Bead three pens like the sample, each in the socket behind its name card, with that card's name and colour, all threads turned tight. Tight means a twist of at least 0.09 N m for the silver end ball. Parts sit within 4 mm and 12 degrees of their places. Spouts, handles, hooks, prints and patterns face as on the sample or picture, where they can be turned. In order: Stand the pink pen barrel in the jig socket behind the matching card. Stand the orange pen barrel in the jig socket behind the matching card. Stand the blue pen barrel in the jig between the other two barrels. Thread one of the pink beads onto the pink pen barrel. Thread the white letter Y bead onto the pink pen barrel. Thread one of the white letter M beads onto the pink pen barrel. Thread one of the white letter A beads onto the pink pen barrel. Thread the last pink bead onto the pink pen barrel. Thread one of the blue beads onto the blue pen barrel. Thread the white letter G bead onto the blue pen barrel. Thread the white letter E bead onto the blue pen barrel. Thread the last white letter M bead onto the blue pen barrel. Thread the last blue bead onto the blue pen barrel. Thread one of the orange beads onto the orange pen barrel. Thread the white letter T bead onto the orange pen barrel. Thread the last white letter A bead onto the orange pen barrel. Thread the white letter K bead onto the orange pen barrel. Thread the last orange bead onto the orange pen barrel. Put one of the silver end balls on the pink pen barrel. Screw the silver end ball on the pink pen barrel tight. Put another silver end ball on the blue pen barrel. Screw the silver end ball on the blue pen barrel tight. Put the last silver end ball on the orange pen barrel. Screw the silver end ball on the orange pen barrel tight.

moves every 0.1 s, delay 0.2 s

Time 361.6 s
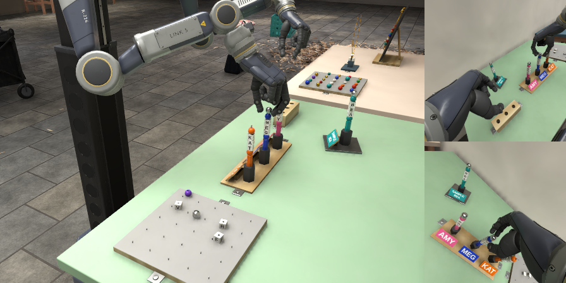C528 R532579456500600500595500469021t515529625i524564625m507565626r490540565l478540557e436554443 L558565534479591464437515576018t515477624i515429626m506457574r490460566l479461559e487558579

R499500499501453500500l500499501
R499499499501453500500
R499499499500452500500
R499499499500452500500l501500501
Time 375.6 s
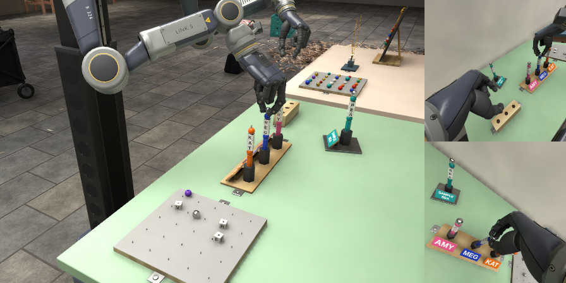C528 R532579456500600501569500428006t515536625i524557625m506557626r490541557l478541552e444551445 L558565534479591464436515576018t515477624i515429626m506457574r490460566l479461559e487558579

R499499500500552500500
R499499501500544500500
R499499501500534501500e528481516
R498499500500520501500
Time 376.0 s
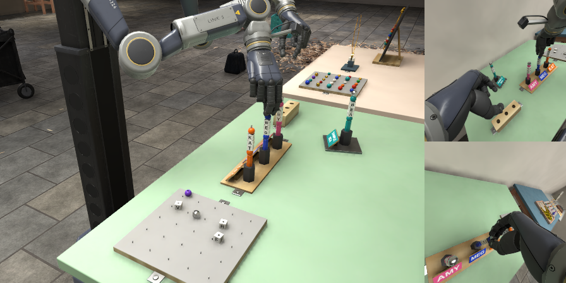C528 R533579456501600500509500400006t515536625i524557625m506557626r490542556l478541551e457546452 L559565534479591464437515576018t515477624i515429626m506457574r490460566l479461559e487558579

hold
hold
hold
R499499500500498500500t500505499i499498500m500497499
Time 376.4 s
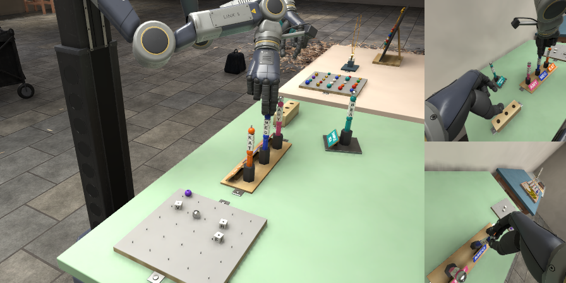C528 R533579456500600500485500401006t515536625i524557625m506557626r490542556l478541551e464541457 L558565534479591464437515576018t515477624i515429626m506457574r490460566l479461559e487558579

R499499500500496500500t499500500i500499500m500499500
R499499499500487500500t500499500i500501500m500502500
R498500499500476500500t500498500i500503500m500503500
R498500500500464499500t500497500i500504500m500504500
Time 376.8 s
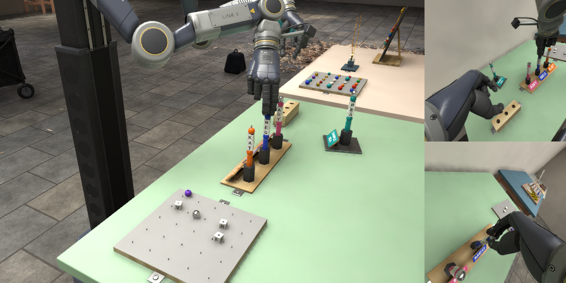C528 R533579456500600500490500401008t515534625i524557626m506557626r490542556l478541551e464542457 L558565534479591464437515576018t515477624i515429626m506457574r490460566l479461559e487558579

R498500500500456499500t500494500i500506500m500507500r500499502l500499501
R497500500500453500500m500505499l500499504e465515478
R498499500500453500500t500498499r500499506l500499503
R498499500500453500500r500499504l501499505
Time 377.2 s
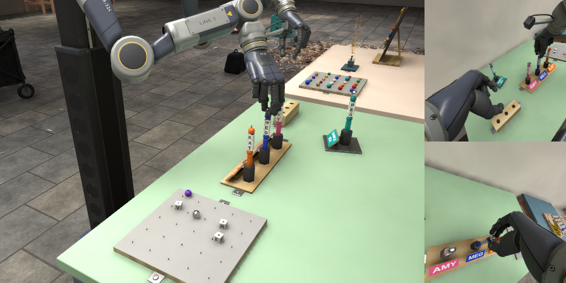C528 R532579456500600500552500415020t515529625i524564626m506564626r490541558l478541553e449549447 L558565534479591464437515576018t515477624i515429626m506457574r490460566l479461559e487558579

R498500500500452500500
R498500499500452500500r500500502l501499504e475501483
R499499499500453500500r500500502
R499499498500453500500r500500502
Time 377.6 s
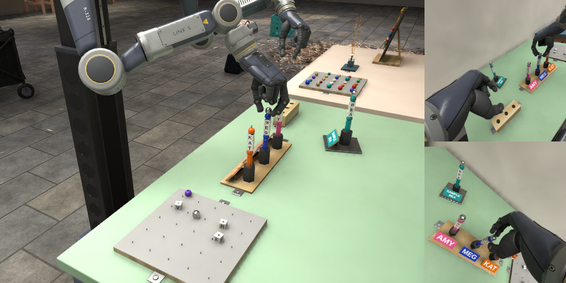C528 R532579456499600500592501462021t515529624i524565626m506565625r490540562l478540557e439553442 L558565534479591464437515576018t515477624i515429626m506457574r490460566l479461559e487558579

R499500498501452500500r500500502
R499500499501452500500r500500502
R499500499501453500500
R499499499500453500500
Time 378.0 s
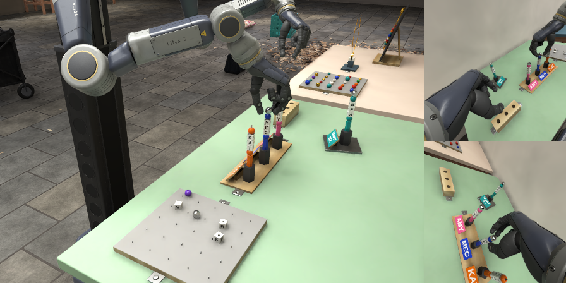C528 R532579456500600500592501539020t515529624i524565626m506565625r490540565l479539559e436547431 L558565533479591464436515576018t515477624i515429626m506457574r490460566l479461559e487558579

R499499500500452500500
R499499500501452500500
R499498500501453500500
R499498501500460500500
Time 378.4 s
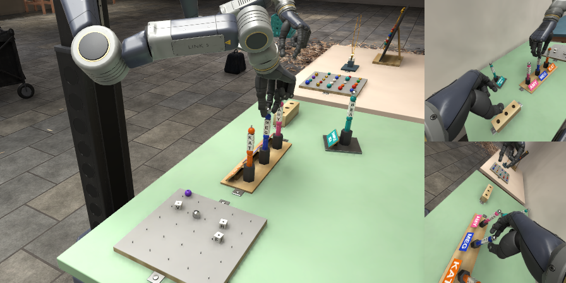C528 R532579455500600499552501585020t515529624i524565626m506565625r490540566l479539559e444539426 L558565533479591464437515576018t515477624i515429626m506457574r490460566l479461559e487558579

R500498501500469499500
R499499500500483499500
R498499500500494500500
hold
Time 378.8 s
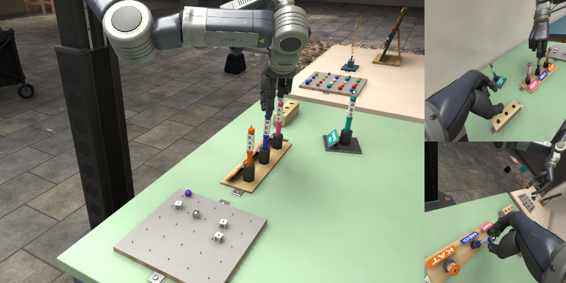C528 R533579455500600500501500600020t515529624i524565626m506565625r490540566l479539559e459528428 L559565534479591464437515576018t515477624i515429626m506457574r490460566l479461559e487558579

hold
R499500499500502500500t500503500i500494499m500496500
R499500500500503500500t500504500m500495500
R498500500500503500500t500504500i500494500m500495500
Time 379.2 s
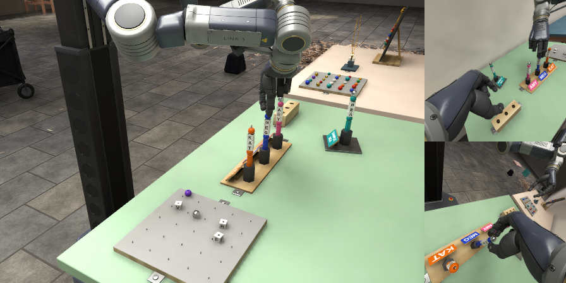C528 R532579455500600500499500600020t515529624i524565626m506565625r490540566l479539559e461527428 L558564533479591464437515576018t515477624i515429626m506457574r490460566l479461559e487558579

R498500500500504500500t500504500i500496500m500495500e496500496
R498500500500515500500t500504500i500496500m500495500
R498499499500527500500t500501500i500495500m500495500
R498500499500539500500t500499500i500495500m500500499
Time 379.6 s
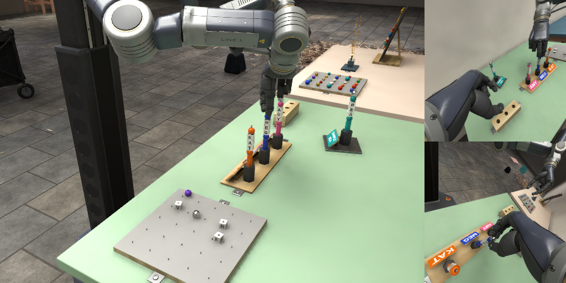C528 R533579455499600500506500600009t515534624i524557625m506559626r490540566l479539559e459528427 L558565534479591464436515576018t515477624i515429626m506457574r490460566l479461559e487558579

R498500500499549499500t501504499i499499500m500498499
R498500501500553499500t502510498i499499499m500496498r500500498l500500499
R498499501501553500500t502512497m500495498r500500497l501500497e468525511
R499499501500553500500t502510497i499497498r500500497
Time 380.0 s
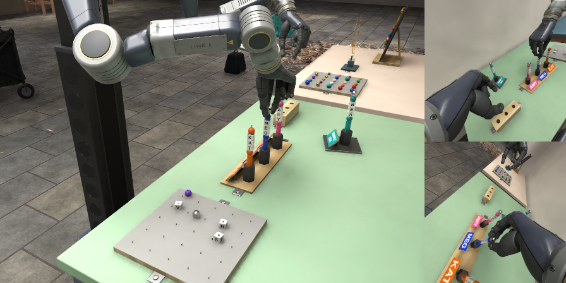C528 R532579455500600499564501577008t514533624i524555626m506558626r490540566l479539559e445538425 L558564533479591464437515576018t515477624i515429626m506457574r490460566l479461559e487558579

R500500501500553500500t501508498i499496498m499494498r500500497l501501497
R500500501500553500500r500500497
R499499500499553500500l500500498
R499499500499554500500m500495498r500501497l500500498
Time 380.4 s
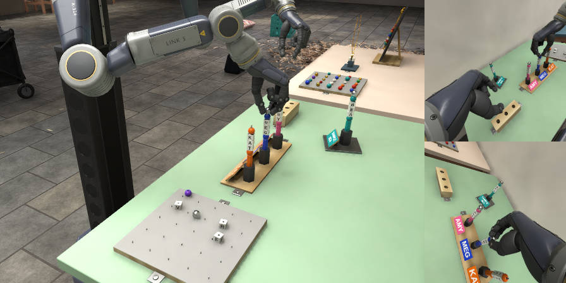C528 R532579456500600501600500509006t515535624i524556625m506557626r490540562l479540556e434549432 L558565533479591464437515576018t515477624i515429626m506457574r490460566l479461559e487558579

R499500500500554500500e529497517
R500500500500554501500t501508497r500501497l500501498
R500500499499554501500
R499500500499553501500
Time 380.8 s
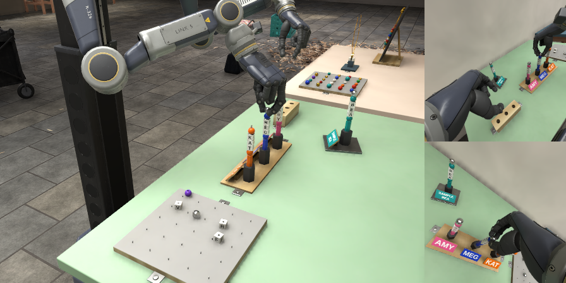C528 R532579456500600501576500435006t515535625i524556625m506557626r490541559l479540553e440552442 L558565534479591464437515576018t515477624i515429626m506457574r490460566l479461559e487558579

R499499500499552500500r500501499l500501499
R499499500500545500500e536480521
R499499500500534500500
R498499500500519500500t500508498r499501499l500501499
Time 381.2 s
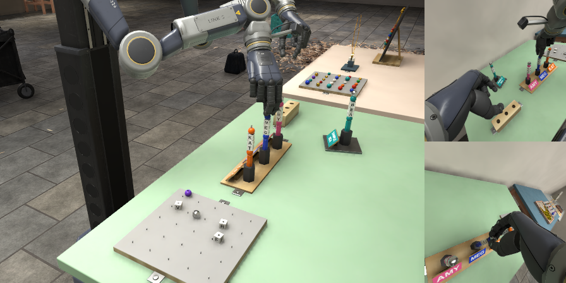C528 R533579456500600500509500400006t515535624i524555625m506557626r490541557l478541552e457546452 L558565534479591464437515576018t515477624i515429626m506457574r490460566l479461559e487558579

R498499500
hold
hold
R499499500500500500500
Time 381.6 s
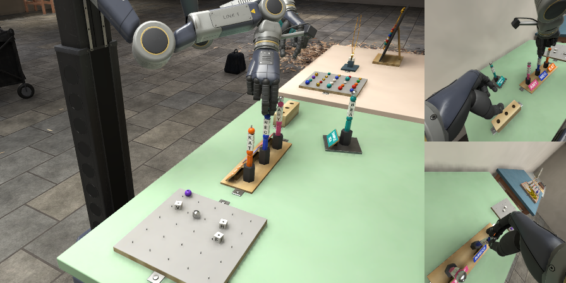C528 R533579456500600500485500401006t515535624i524555625m506557626r490542556l478542551e464541456 L558565534479591464437515576018t515477624i515429626m506457574r490460566l479461559e487558579

hold
Rt500504499i499498500m500498499
R499499499500498500500t500499500i500499500m500499500
R498499499500491500500t500498500i500501500m500501500
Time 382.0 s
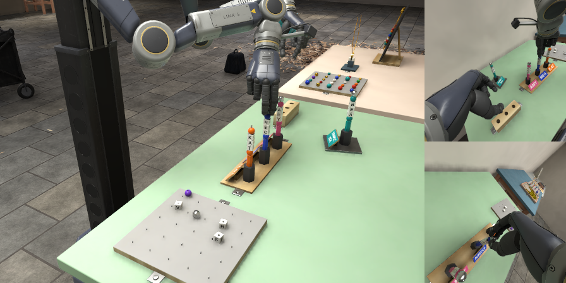C528 R533579456500600500485500401006t515535624i524555625m506557626r489542556l478542551e464541457 L558565534479591464437515576018t515477624i515429626m506457574r490460566l479461559e487558579

R498500499500479500500t500498500i500503500m500503500
R498500500500466500500t500497500i500505500m500504500
R498499499500455500500t500495500i500507500m500507500r500499502l500499501e467517476
R498499499501449500500t500497500r501497503l501498505
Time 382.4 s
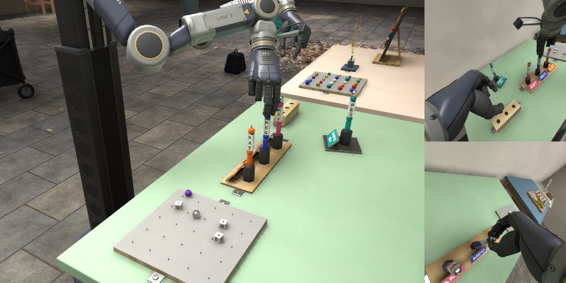C528 R533579456500600500507500400011t515532624i524558625m506559626r489542556l478542551e461543454 L559565534479591464437515576018t515477624i515429626m506457574r490460566l479461559e487558579

R497500500501447500500r500499506l500499503
R498500501500447500500r500499504l501498505e461511481
R498500500500447499500i500501500l500500503
R498499499500446499500m500499499r500500502l500500502
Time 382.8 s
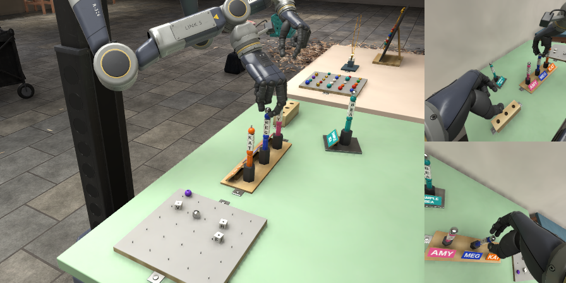C528 R532579456499600501574501432021t515529624i524564625m506565626r490540560l478541555e445551445 L558564533479591464437515576018t515477624i515429626m506457574r490460566l479461559e487558579

R499499499500446500500r500500502l500500502e485493476
R499499499500447500500r500500502
R499500498501447500500r500500502
R499500498501447500500r500500502l501500501
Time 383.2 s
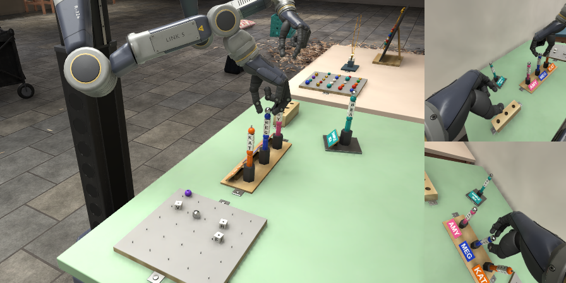C528 R532579456500600499599501516021t515529624i524564625m506564625r490540563l478540558e434549433 L558565534479591464436515576018t515477624i515429626m506457574r490460566l479461559e487558580

R499499498501447500500r500500502
R500499500501446500500l501499501
R500499500500446500500
R500498500500451500500
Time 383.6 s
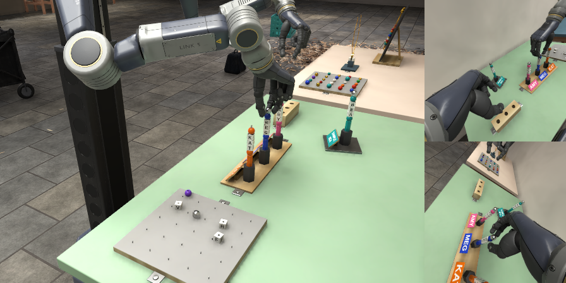C528 R532579455500600499566501575021t515529624i524565625m506564625r490540566l479540559e440542426 L558564533479591464437515576018t515477624i515429626m506457574r490460566l479461559e487558579

R500498501501460500500
R499498501501473500500
R498499500500487500500
hold
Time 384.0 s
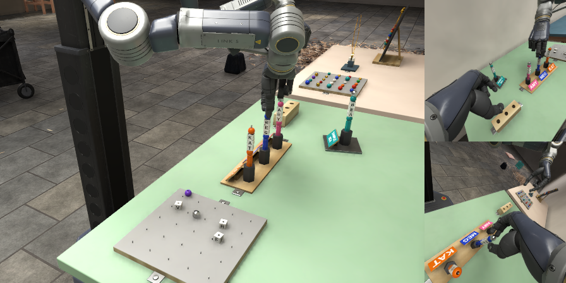C528 R533579455500600500506500600021t515529624i524565625m506564625r490540566l479539560e458529426 L559565534479591464437515576018t515477624i515429626m506457574r490460566l479461559e487558579

hold
hold
R499499500
Rt500505500i500496500m500497500
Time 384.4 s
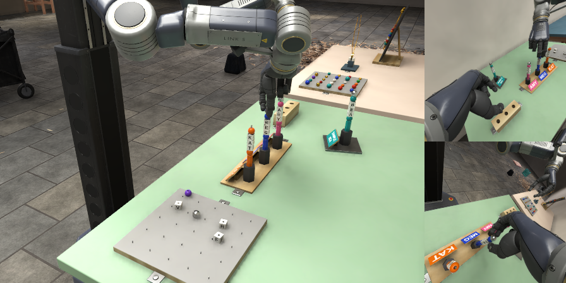C528 R532579455500600500499500600021t515529624i524565625m506564625r490540566l479539560e461527428 L558564534479591464437515576018t515477624i515429626m506457574r490460566l479461559e487558579

R499499500500501500500i500495500m500496500
R498500500500503500500t500505500i500495500m500496500
R498500500500503499500t500505500i500495500m500496500
R498499500500505499500t500505500i500495500m500496500
R498499500500515500500t500503500i500494500m500495500e487506493
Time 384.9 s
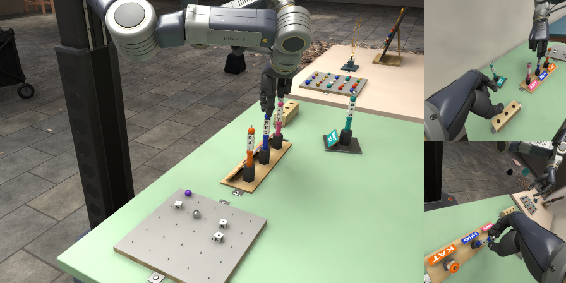C528 R532579455499600500502500600011t515534625i524559626m506560625r490540566l479539560e460528427 L558565534479591464437515576018t515477624i515429626m506457574r490460566l479461559e487558579

R498500500500527500500t500503499i499498499m500499500
R498500500500539500500t501508497i499497498m500498498r500501499l500500499
R498500500500548500500t502512496m500497498r500500497l501500497
R498500500500552500500t502510497i499496499
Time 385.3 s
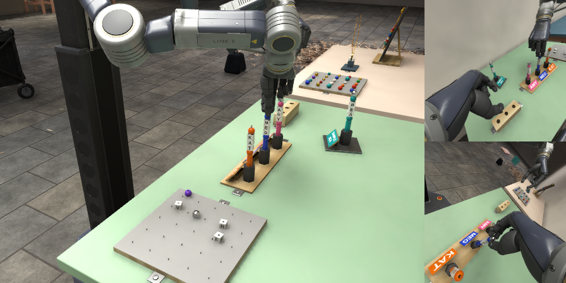C528 R533579455500600500523500597007t514534625i524556626m506558626r490540566l479539560e454531425 L559565534479591464437515576018t515477624i515429626m506457574r490460566l479461559e487558579

R498499501500553500500m499496498r500500497l501500497
R499499501500553500500i498495498m499495498r500500497l501500497
R500500501500553500500r500500497
R500499501500554500500i499495498r500500497l500500498e497516523
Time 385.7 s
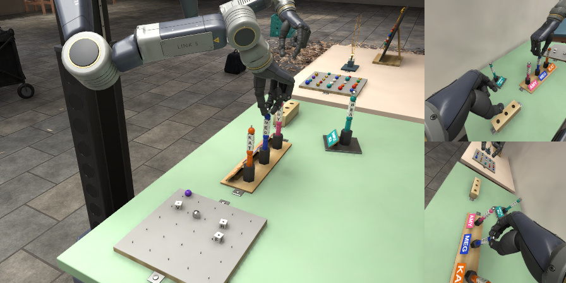C528 R532579455499600500583501555006t515537624i524557626m506559625r490540563l479539557e438543427 L558564533479591464437515576018t515477624i515429626m506457574r490460566l479461559e487558579

R499499500499554500500
R499499500499554500500m500496499r500501497l500501498
R500500500499554500500e529498518
R500500500499553500500
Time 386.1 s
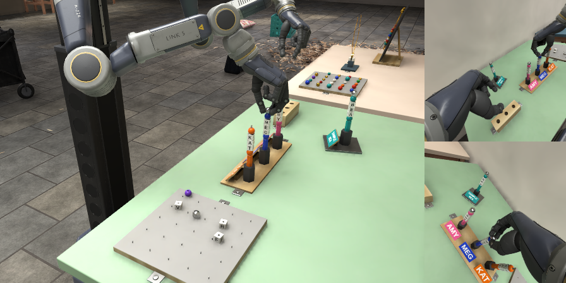C528 R532579456500600501598501479006t515536624i524557625m506558625r490540559l479539554e435551437 L558565534479591464437515576018t515477624i515429626m506457574r490460566l479461559e487558579

R500500499499553501500m500496498r500501499l500501499
R499500499500554501500
R499499500500553501500
R499499501499545501500r499501499l500501499e536480521
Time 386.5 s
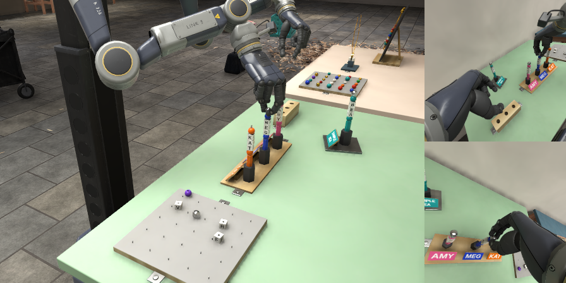C528 R533579456500600501554500416006t515536624i524557625m506558625r490541557l479540552e449549446 L558565534479591464437515576018t515477624i515429626m506457574r490460566l479461559e487558579

R499499501499534500500
R498499500500519500500
hold
hold
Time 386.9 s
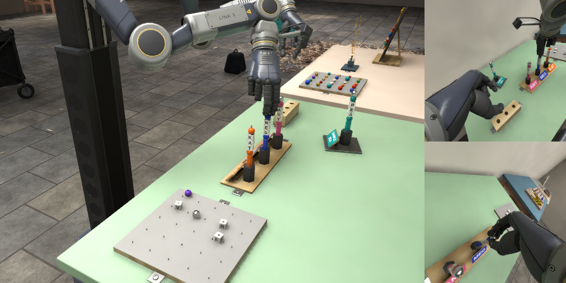C528 R533579456500600500490500400006t515536624i524557625m506558625r490542556l478542551e463542455 L559565534479591464436515576018t515477624i515429626m506457574r490460566l479461559e487558579

hold
R499499500500499500500t501506498i499497499m500497499r500501500
R499499500500496500500t500502500i500499500m500499500
R499499499500487500500t500499500i500501500m500501500r500499500
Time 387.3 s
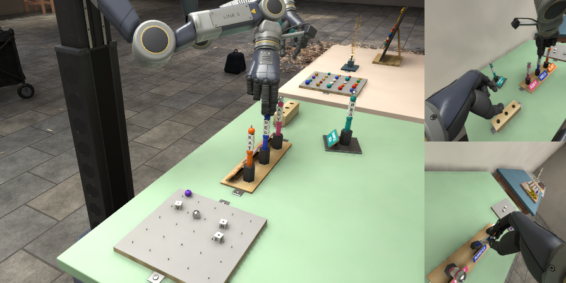C528 R533579456500600500485500401006t515536624i524557625m506558625r490542556l478542551e464541456 L558564534479591464437515576018t515477624i515429626m506457574r490460566l479461559e487558579

R498499499500476500500t500498500i500502500m500502500r500499500
R498499499500464499500t500497500i500503500m500504500
R498499499500456499500t500496500i500504500m500505500
R497500500500453500500t500495500i500505500r500500503l500499504e465514476
